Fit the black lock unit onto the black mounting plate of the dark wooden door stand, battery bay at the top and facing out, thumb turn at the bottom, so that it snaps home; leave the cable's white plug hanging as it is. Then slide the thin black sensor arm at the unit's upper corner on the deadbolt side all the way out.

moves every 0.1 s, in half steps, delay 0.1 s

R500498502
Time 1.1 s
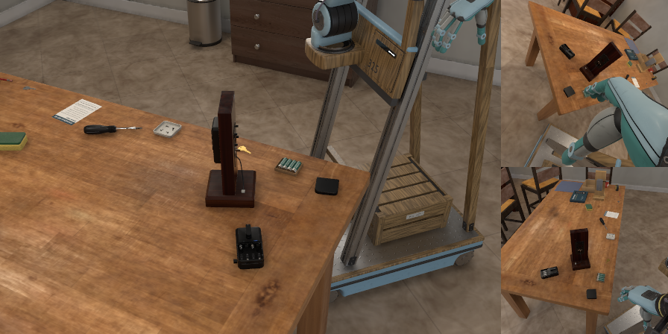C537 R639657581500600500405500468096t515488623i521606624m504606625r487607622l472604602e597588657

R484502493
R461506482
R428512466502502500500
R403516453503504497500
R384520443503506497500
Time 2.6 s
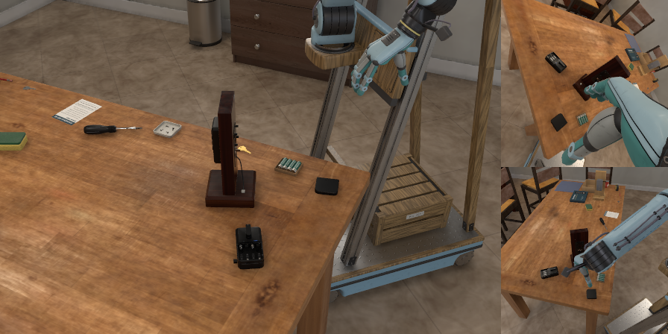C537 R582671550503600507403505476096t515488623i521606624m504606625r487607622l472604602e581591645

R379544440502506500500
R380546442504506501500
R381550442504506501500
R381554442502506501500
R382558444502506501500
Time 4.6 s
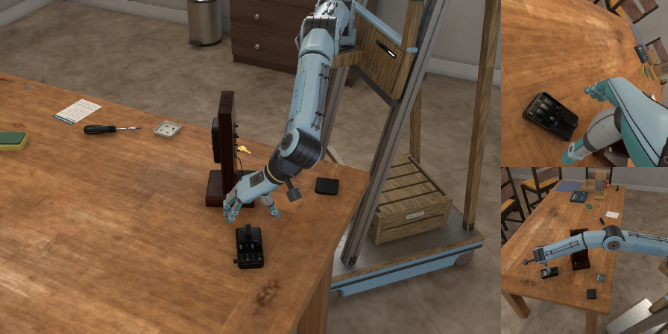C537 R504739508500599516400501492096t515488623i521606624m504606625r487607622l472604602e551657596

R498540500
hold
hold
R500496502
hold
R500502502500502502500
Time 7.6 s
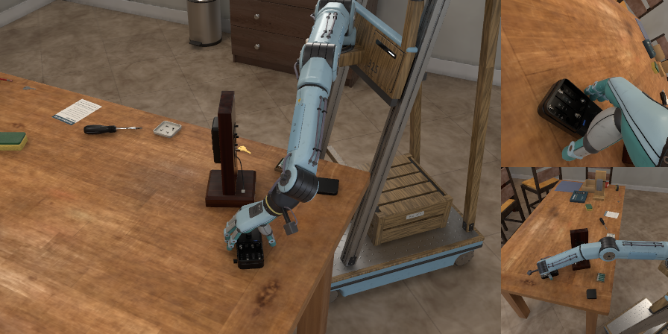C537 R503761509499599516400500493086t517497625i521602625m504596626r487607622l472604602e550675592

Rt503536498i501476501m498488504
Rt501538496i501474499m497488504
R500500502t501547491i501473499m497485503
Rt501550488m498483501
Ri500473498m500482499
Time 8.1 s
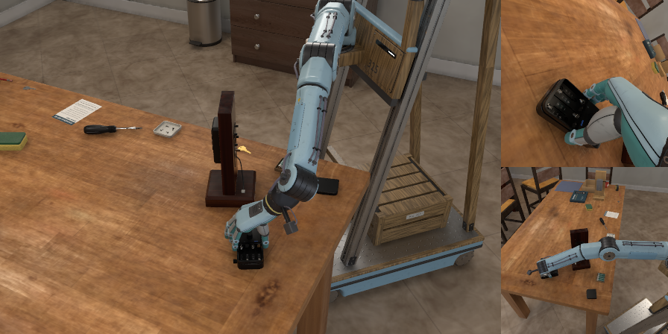C537 R503761508499599516400500493061t520513628i524589628m501589632r487607622l472604602e550674592

Ri499472498
hold
R500502502
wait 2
R500498502
R500488502e506488501
R503472503e514474499
R503452503e518460500
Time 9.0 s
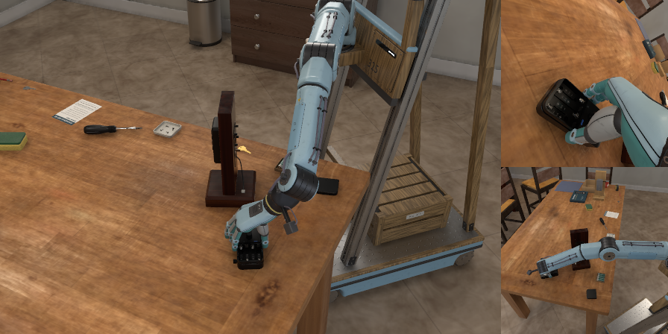C537 R503760509499599516400500493061t519514628i524590628m500590632r487607622l472604602e551674592

R502432501e520446499
R502422501e519440502
R502426501e516444500
R500436502e513452501
R500448502e510462500
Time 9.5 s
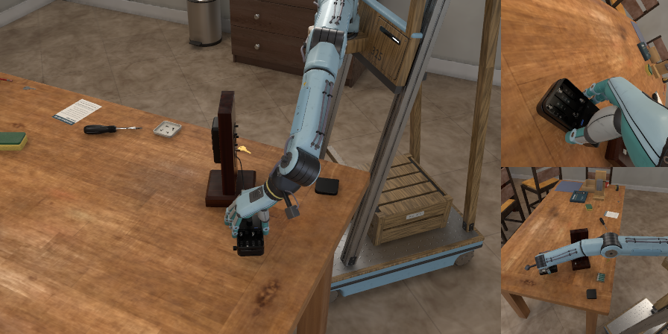C537 R503747509499599516400500493061t519514628i524590628m500590632r487607622l472604602e554664592

R500452502e507466503
R500448502e507464503
R500442502e507460503
R500440502e509460502
R500446502e509466502
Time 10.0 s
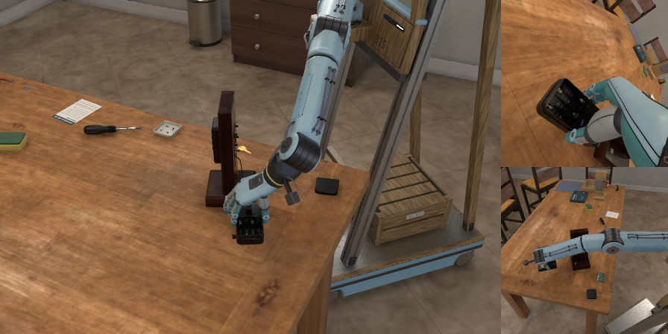C537 R503737509499599516400500493061t519514628i524590628m500590632r487607622l472604602e556657593

R500456500e507476503
Re505488503
hold
R500492502
hold
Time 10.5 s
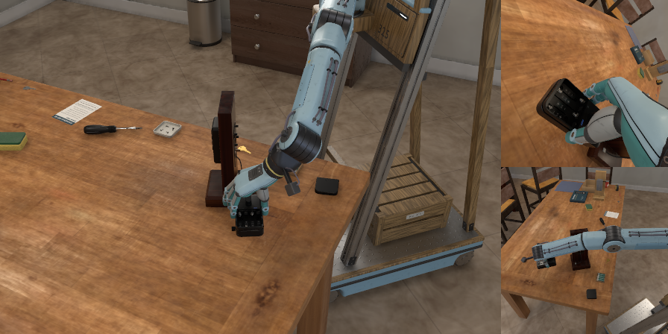C537 R503731508499599516400500493061t519514628i524590628m500590632r487607622l472604602e557652593

hold
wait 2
Re512502497
Re521506495
R500496502e525510494
Re526510496
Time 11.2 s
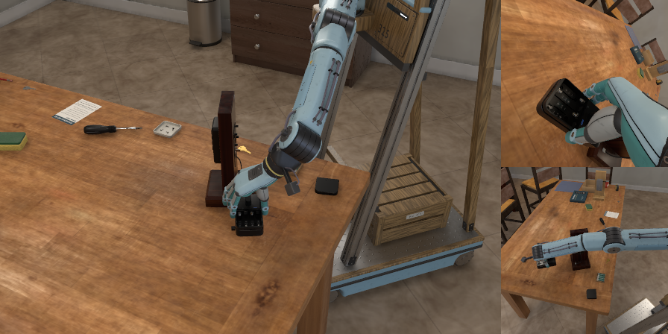C537 R503731508499599516400500493061t519514628i524590628m500590632r487607622l472604602e559653593

Re521512495
Re524512496
Re526514498
hold
Re518516498
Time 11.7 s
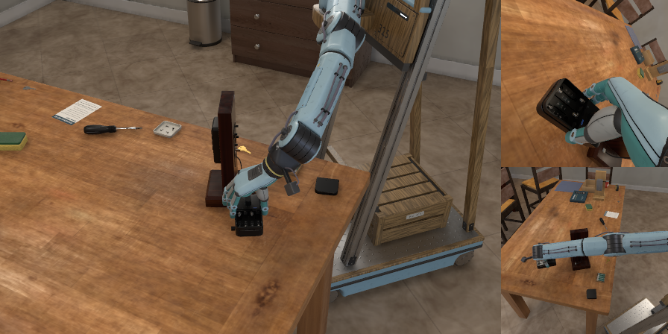C537 R503731508499599516400500493061t519514628i524590628m500590632r487607622l472604602e563655592

R502494501498500500500e524514496
R504496509490498502500e564482491
R510498516481494505500e596448490
R515500529468492505500
R517502539459490508500
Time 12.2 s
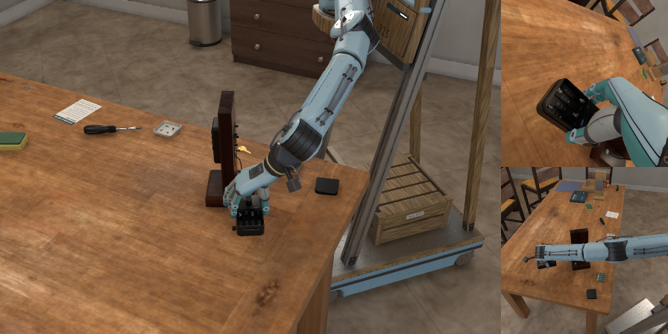C537 R503732509498599510400498491061t519514628i524590628m500590632r487607622l472604602e572654591

R519506545453490509500
R521506546451490509500
R519506547450492508500
R519506547450494506500
R517506547449498504500
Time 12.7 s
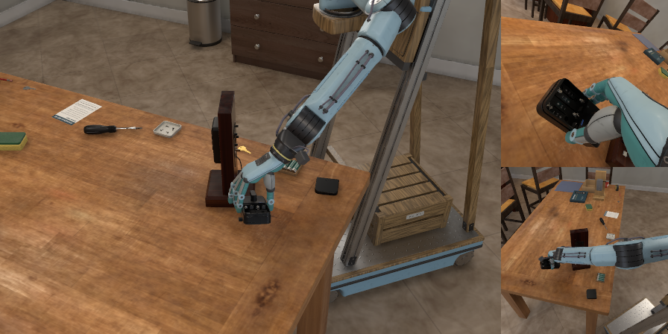C537 R507734516494597477401491486061t519514628i524590628m500590632r487607622l472604602e594639593

R517506547449500504500
R517506545449502502500
R517504545449504500500
R517504545450506497500
R519502547452510495500
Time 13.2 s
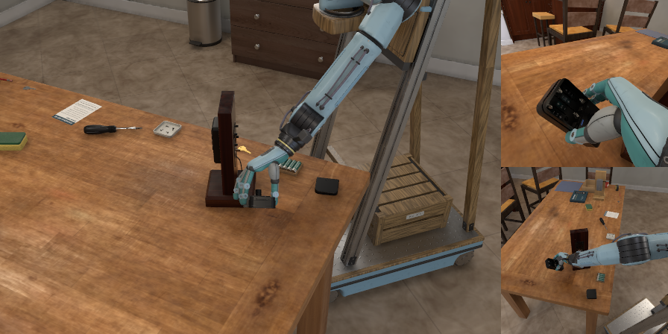C537 R510735524493583444401486491061t519514628i524590628m500590632r487607622l472604602e597631595

R519504547451512493500
R517502547453516491500
R517502547455520490500
R519500547456524490500e512516499
R520500549460528489500
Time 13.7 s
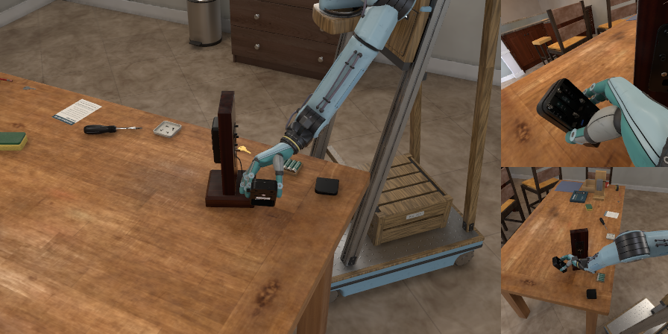C537 R513735532490560421401491506061t519514628i524590628m500590632r487607622l472604602e594630595

R517498547462532488500
R517496547467536489500
R517494545471540490500
R518492543475544491500
R516490541480546492500e539496507
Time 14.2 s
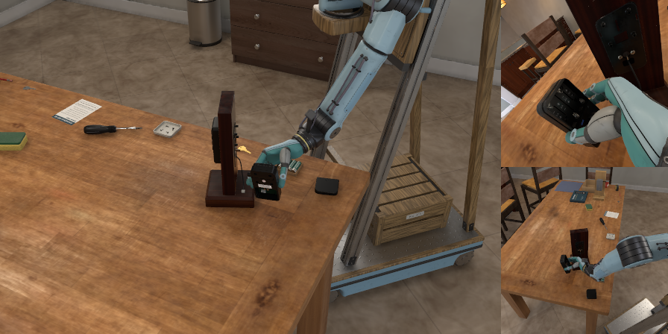C537 R516735541474541413405504530061t519514628i524590628m500590632r487607622l472604602e598632595

R514490540484548493500e524490507
R513488538486548495500e510482506
R511486537489550496500
R510486535491550498500
R507484531494550501500
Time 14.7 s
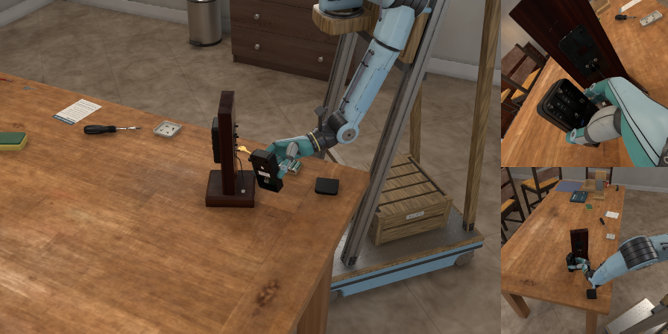C537 R517732550447533422421512560061t519514628i524590628m500590632r487607622l472604602e602630596

R505486530497550503500
R503484528499550504500
R500484527501550506500
R498484525504550507500
R495484524504550509500
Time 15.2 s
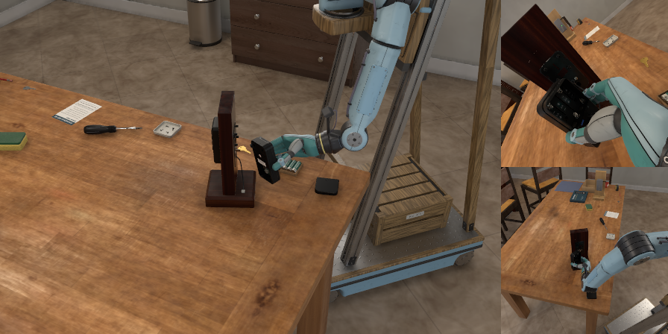C537 R517730556422531445446511583061t519514628i524590628m500590632r487607622l472604602e597628596

R491484523505550511500
R489484521507550513500
R484486518507548513500
R481486517510548514500
R477488514510546516500
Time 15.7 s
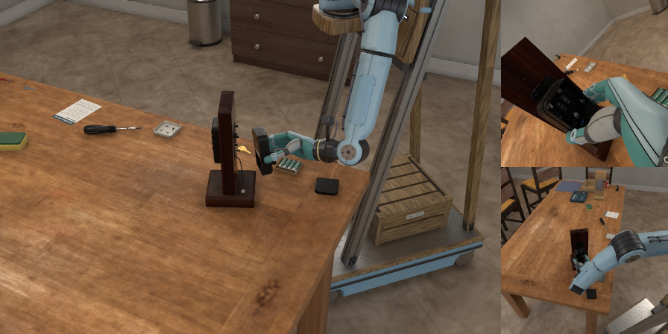C537 R514727561406525477478504597061t519514628i524590628m500590632r487607622l472604602e589635593

R472488513510544518500
R463490511510534514500e461562491
R457492510507524511500
R467494508
hold
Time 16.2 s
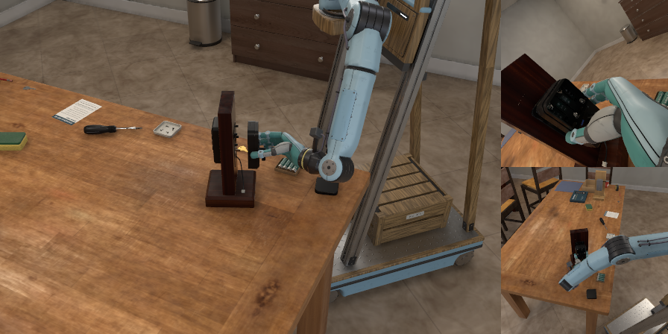C537 R508725564402517503502497600061t519514628i524590628m500590632r487607622l472604602e580647591

hold
R499496502
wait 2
R499498502
R494498501498502499500
R490500500
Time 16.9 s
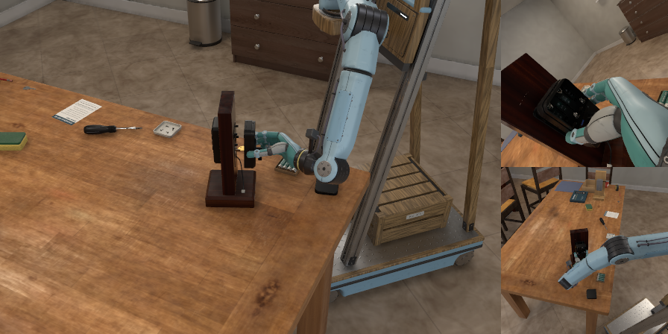C537 R505725565401516505505497600061t519514628i524590628m500590632r487607622l472604602e578649591

R486498501
R486498503
R486498503
R486498503
R486498503
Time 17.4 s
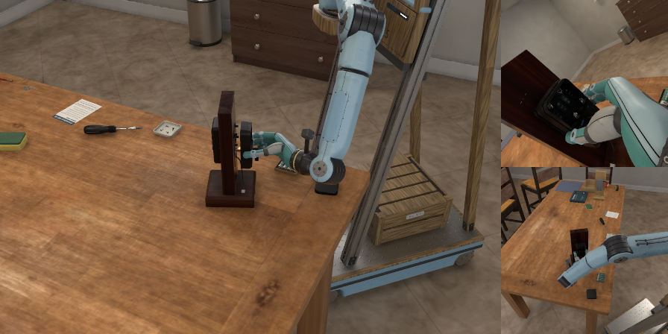C537 R503725565402516506506498600061t519514628i524590628m500590632r487607622l472604602e576649591

R486496503
R486496503
R488496503
hold
R497496503
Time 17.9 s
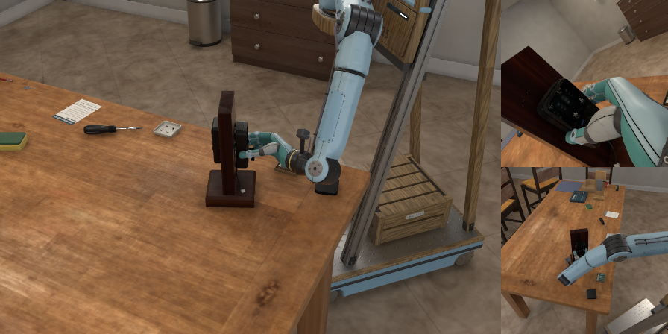C537 R500725565402517506506498600061t518514628i524590628m500590632r487607622l472604602e574650591

hold
hold
R497498503500500498500
R495500503499500496500
R493506504499500494500
R490512502499498494500
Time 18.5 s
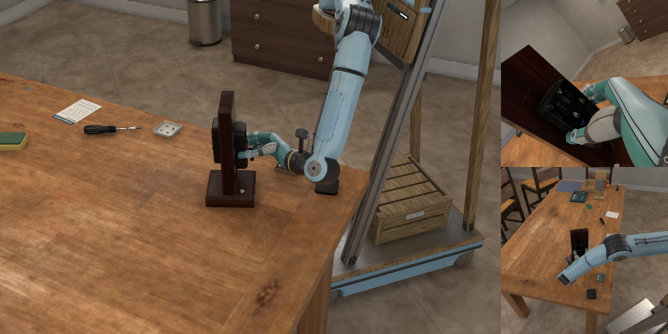C537 R499725565402518506506498600061t518514628i524590628m500590632r487607622l472604602e574649591

R488518503499498494500
R488524503
R486528503499500494500
R484530504499500494500
R485528506
